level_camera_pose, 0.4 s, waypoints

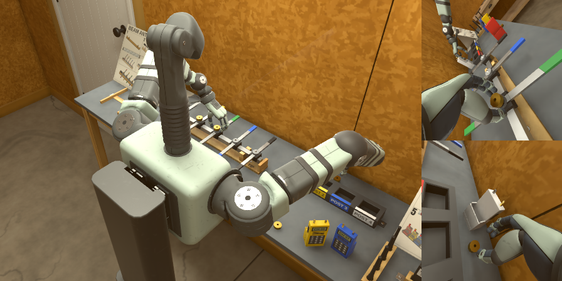R 458 966 968, -10 99 1, 5 -1 100, 35, tips 12 15 104, 20 63 105, 6 63 105, -9 34 55. L 9 942 1189, -1 100 0, -83 -1 56, 36, tips 12 -15 104, 20 -63 106, 5 -64 105, -9 -34 55. Base. Camera 1031, -1 65 76, 100 2 0
R614742492490599501505499600035t500500500i500500500m500500500r500500500 L502735547499600500417499556036t500500500i500500500m500500500r500500500 B500500500

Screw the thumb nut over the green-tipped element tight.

L502735547499600500404499473036t500501500i500501500r500500499
